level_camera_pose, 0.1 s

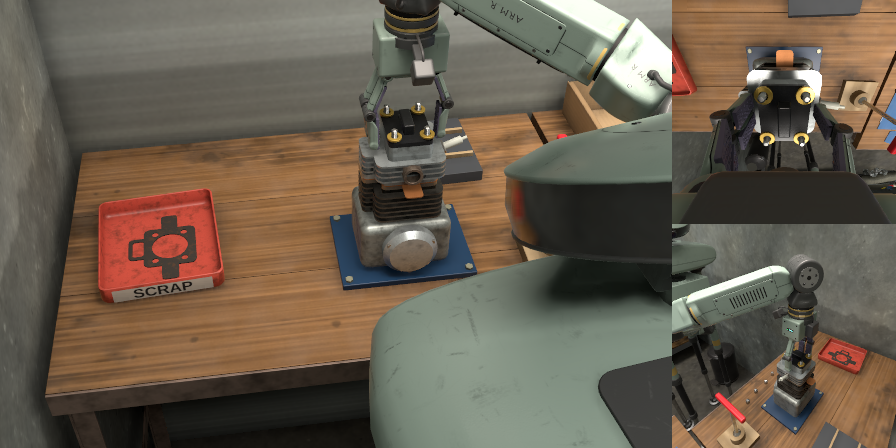R 80 634 904, 0 100 0, 99 0 13, 76. Base. Camera 846, -1 66 75, 100 2 0
R520659476500600500599500513076 B500500500

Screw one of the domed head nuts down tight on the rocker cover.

R520655476500600500599500513076
